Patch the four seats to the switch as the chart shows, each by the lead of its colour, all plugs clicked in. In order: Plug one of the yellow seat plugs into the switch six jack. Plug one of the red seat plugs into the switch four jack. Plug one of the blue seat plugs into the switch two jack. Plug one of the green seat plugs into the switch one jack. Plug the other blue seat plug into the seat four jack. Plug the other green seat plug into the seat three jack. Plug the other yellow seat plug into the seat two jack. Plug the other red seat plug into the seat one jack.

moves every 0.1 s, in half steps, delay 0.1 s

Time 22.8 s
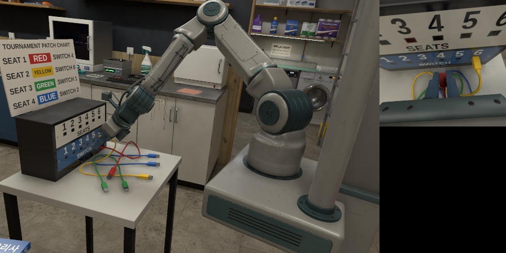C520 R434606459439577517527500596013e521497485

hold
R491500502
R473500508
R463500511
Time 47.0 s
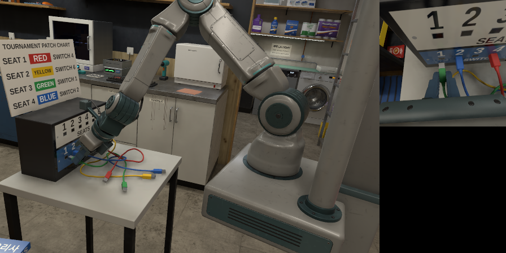C520 R427607433440579516527500596013e504489456

hold
R501500502497500492500
R502498503495500484500
R501496502494502479500
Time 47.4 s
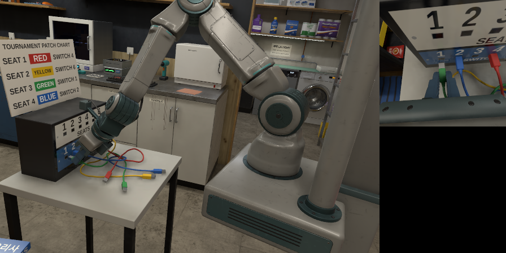C520 R428607433442579516527500596013e504489455

R502496499493502481500
R500498497
hold
R500500500499500498500
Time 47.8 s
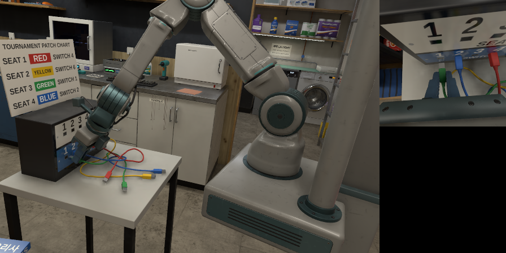C520 R428606433452586513528501596013e505486450

hold
hold
hold
R496500501
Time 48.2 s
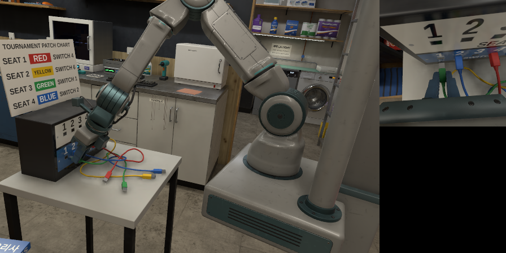C520 R428606433452587513528501596013e505486450

R485498504501500502500
R478498507
R476500508501500502500
R478500507503500500500
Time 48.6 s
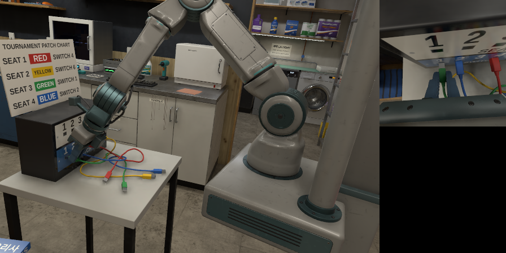C520 R425606433452587513528501596013e504486450

R479498506507500502500
R485498504508500504500
R484498505506500508500
R482498506501500512500
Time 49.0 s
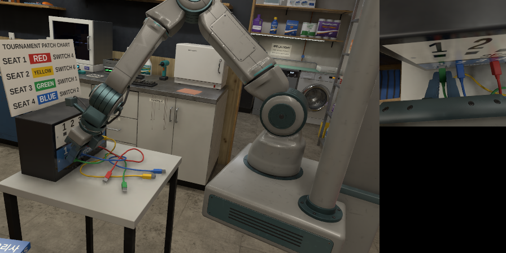C520 R423606434452586516528498596013e503488449

R479498506497500512500
R479496506493500511500
R478496507494500505500
R478496507498500501500
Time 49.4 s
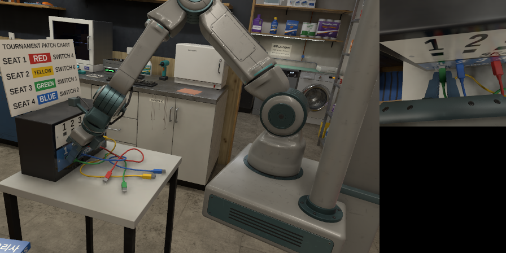C520 R423607434449585513527502596013e503488451

R479496506503502500500
R479496506504502502500
R481496507502500503500
hold
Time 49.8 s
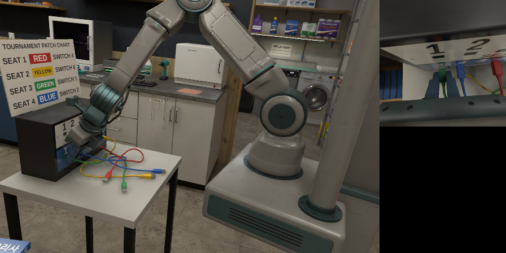C520 R423606434452587514528501596013e503488449

R485496507
hold
hold
R492498503501500502500
R495498504500500500500
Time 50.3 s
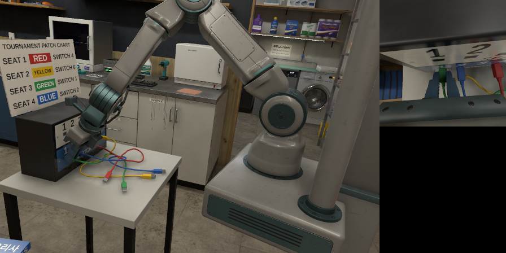C520 R422606434451586513528501596013e503488450

R497500502
R498498501501500502511
R500492500
R504484499500500500500
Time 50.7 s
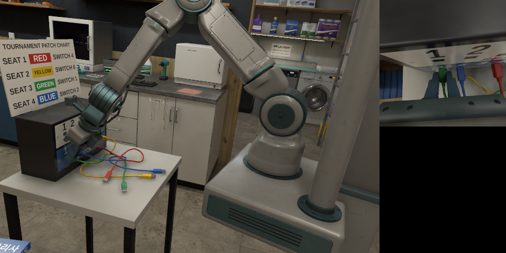C520 R422606434452587513527501596024e503488450

R512472499500498500500
R520466497500492500500
R529466495498480501500
R537472499498468501500
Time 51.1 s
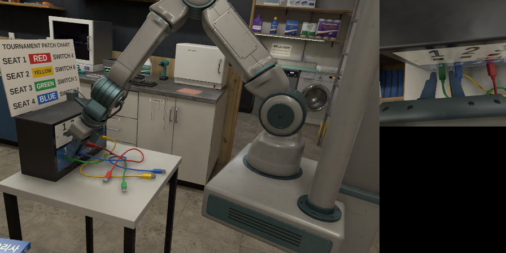C520 R424602434451587512525501597024e507484449

R539484508500452503500
R537496509500440503500
R536506510500432503500
R536508510500428503500
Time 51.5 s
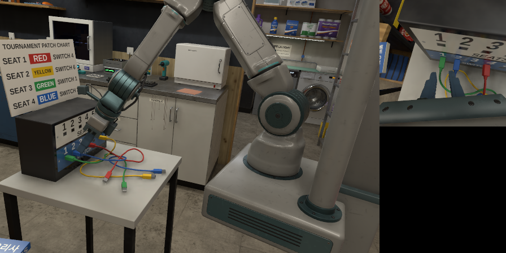C520 R431598434448586496495501600024e515478453

R536510510498428504500
R535508509498428504500
R535510513497430502500
R534508512497428502500
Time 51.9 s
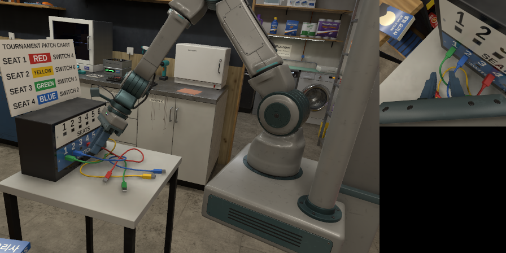C520 R439599436454584471447501585024e517478456

R535508509497428502500
R533508510497428502500
R535508509496430501500
R533508510497430500500
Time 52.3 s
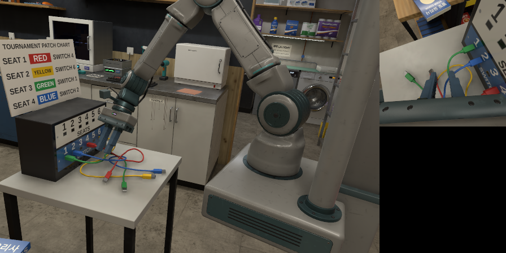C520 R446601439473582450412500548024e515482460

R533508510497428500500
R533508510497428500500
R533508510496430498500
R534506512496430498500
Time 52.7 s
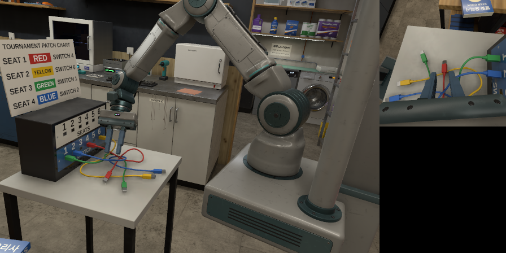C520 R452602441500581441400501500024e510488463

R535508509496428498500
R535508509496428498503
R533508510498428497500
R533506510498428497500
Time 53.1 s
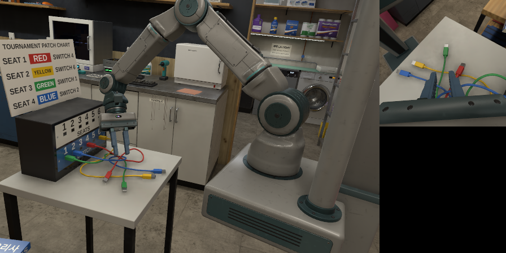C520 R459604443530579447412501452024e504495463

R535506509498428497500
R535508509499430496500
R533508510499430496500
R533508510499428496500
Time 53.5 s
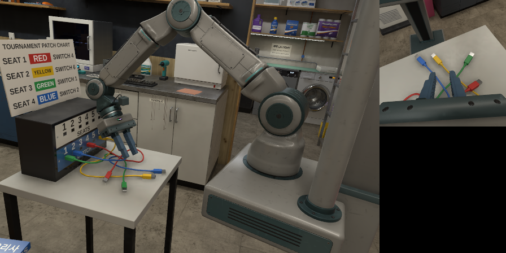C520 R466605445554577467446501416027e499498459

R535508509499430496500
R536512510501436494500e492498476
R535516509500450497500
R530520507500464497500
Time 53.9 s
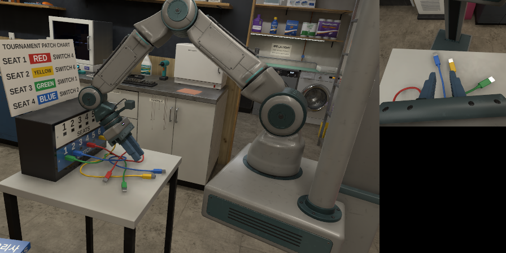C520 R473607447565575496492501400027e496498454

R525518503502478499500
R517516502
R510508503500498500500
hold
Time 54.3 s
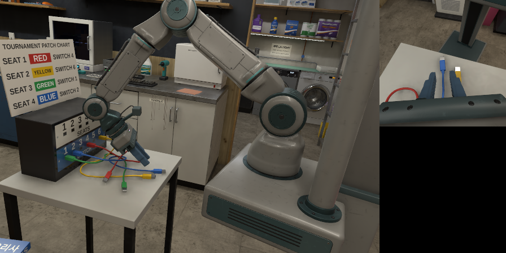C520 R478611448566575508510502401027e495498452

R500500500
hold
hold
R513510500498500504500
R527522502498500507500
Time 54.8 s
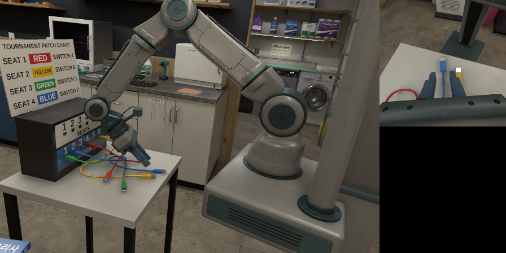C520 R479611448566575508510501401027e495498452

R534528504498500507500
R530528502498500507500
R521524501
R516518501
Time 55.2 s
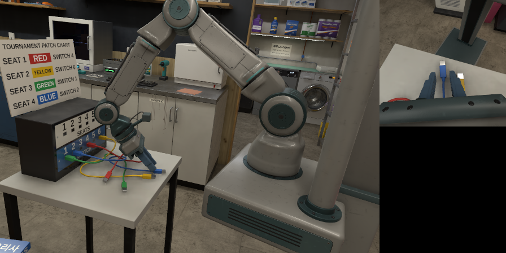C520 R484616449563578506510500401027e497497454

R508512501
R506508501500500500473
hold
hold
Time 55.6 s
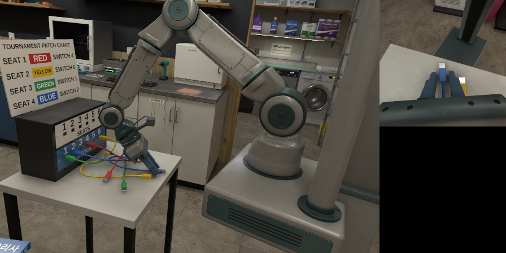C520 R486619449562578506510500401013e497498454

hold
R503502500
R503494500
R500482500500496500500
R491468502500484500500
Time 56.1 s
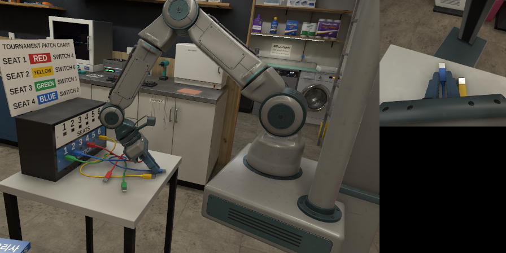C520 R487618449562578506510500401013e497497454

R484462502500472500500
R475464504502456499500
R469466506502446499500
R462470507502438499500
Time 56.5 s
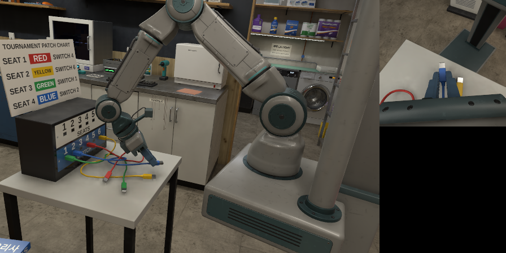C520 R483611450559578520533500406013e499493450

R461474508500434500500
R461478505500432500500
R459476506501432502500
R461476508501432502500
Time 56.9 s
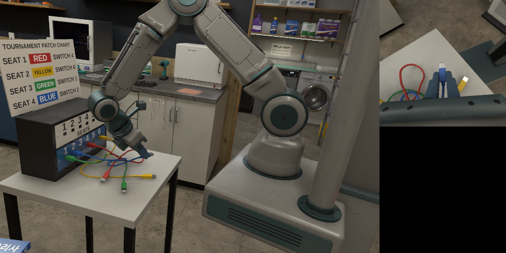C520 R475606451544578544571500430013e499489443

R461476508500432500500e521474484
R462478507502432499500e524474489
R461476508501432502500e527472489
R462476507501432502500
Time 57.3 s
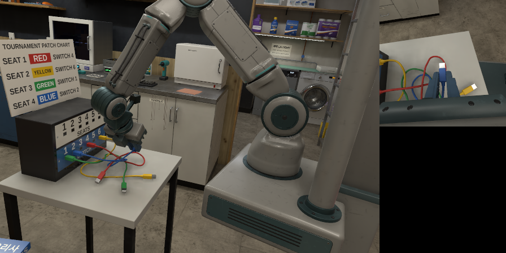C520 R467601453519578560596500471013e503484439

R461476505500432500500
R462478507500432500500
R461476508500432500500
R461476508500432500500
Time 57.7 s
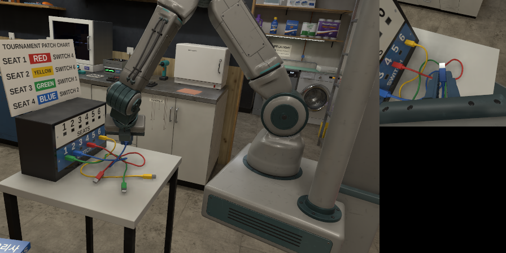C520 R459597454489578562598500518013e510478437

R461476508500434500500
R462476507501434502500
R462476507501432502500
R462478507500432500500
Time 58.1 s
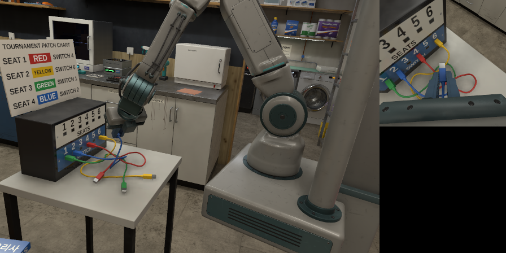C520 R450591455458577548575500566013e520471440

R461478508500434500500
R459480509498438501500
R458484507498444501500
R459490509500458500500
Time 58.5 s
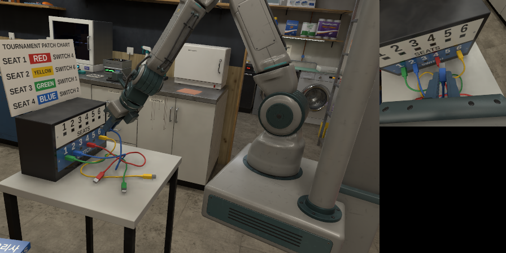C520 R443588457444578528544500590013e525469444

R462494509500470500500
R471498508500484500500
R478502507
hold
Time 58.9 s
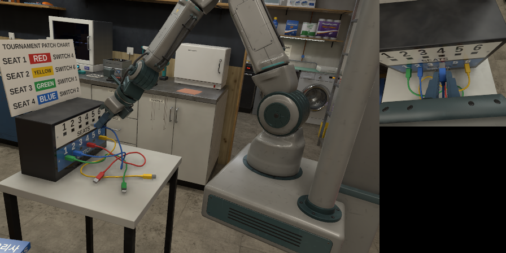C520 R436587458440578517527500596013e526471449

hold
hold
hold
hold
R494498502498498501500
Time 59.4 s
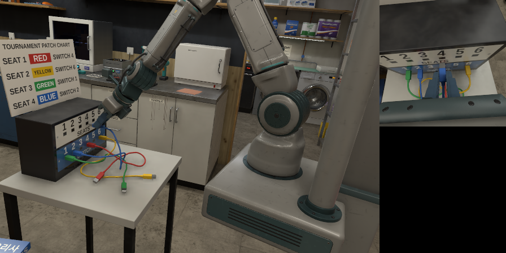C520 R435587459440578517527500596013e525471450

R483498508497496502500
R476498511
R473498511
R475498507501500502500
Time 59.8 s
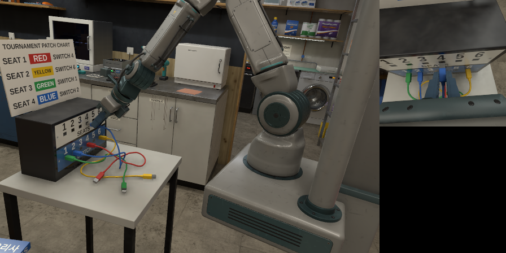C520 R432587460439577515525501597013e524472452

R476500506504500502500
R485500504505500504500
R485500504508500507500
R485500504503500510500
